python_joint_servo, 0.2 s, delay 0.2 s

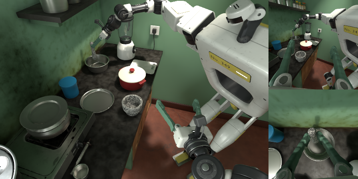R joints 84 102 -59 93 -44 -14 -64, 515 -848 227, 57 -39 -72, -56 -83 0, 25. L joints 89 37 -36 105 -62 46 -124, 478 54 402, -37 -93 -7, -92 37 -9, 124. Torso joints 392. Camera 808 337 845, -35 -65 -68, -88 48 0
right.servo_j([1.468, 1.780, -1.038, 1.629, -0.773, -0.239, -1.125])
right.gripper.move(0.025)
left.servo_j([1.548, 0.650, -0.636, 1.838, -1.074, 0.797, -2.172])
left.gripper.move(0.124)
torso.move(0.392)

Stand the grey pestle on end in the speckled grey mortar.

right.servo_j([1.519, 1.896, -1.095, 1.887, -0.702, -0.154, -1.205])
right.gripper.move(0.016)
left.servo_j([1.547, 0.651, -0.636, 1.838, -1.074, 0.797, -2.173])
